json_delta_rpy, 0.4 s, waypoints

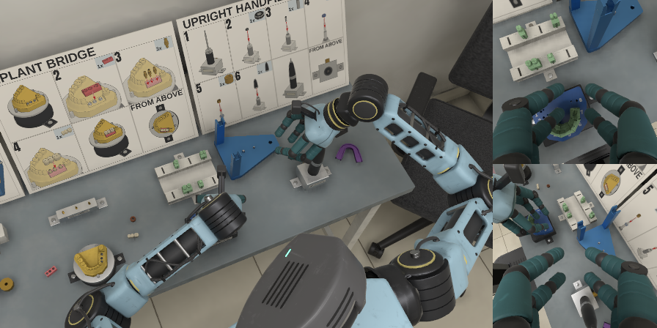R 458 -196 1001, 24 52 -82, 91 -42 0, 24, tips 19 -20 131, 19 20 131, -19 20 131, -19 -20 131. L 426 -34 881, 44 -18 -88, -38 -92 0, 24, tips 19 20 131, 19 -21 131, -19 -21 132, -19 21 132. Base. Camera -30 177 2032, 41 -23 -88, -40 -92 6

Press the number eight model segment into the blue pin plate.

{"right": {"position": {"x": 0.1, "y": 0.1, "z": -0.1}, "index": {"index_x": 0.0, "index_y": -0.5, "index_z": 0.0}, "middle": {"middle_x": 0.0, "middle_y": -0.1, "middle_z": 0.0}, "ring": {"ring_x": 0.0, "ring_y": -0.2, "ring_z": 0.2}}, "left": {"position": {"x": 44.4, "y": 12.1, "z": 3.5}, "rotation": {"roll": -1.2, "pitch": -1.2, "yaw": -30.2}, "thumb": {"thumb_x": 0.0, "thumb_y": -0.1, "thumb_z": 0.0}, "index": {"index_x": 0.0, "index_y": 0.6, "index_z": 0.0}, "middle": {"middle_x": 0.0, "middle_y": 1.0, "middle_z": -1.1}, "ring": {"ring_x": 0.0, "ring_y": -0.1, "ring_z": -0.4}}, "base": {"forward": 0.0, "left": -0.1, "turn_left": 0.0}}
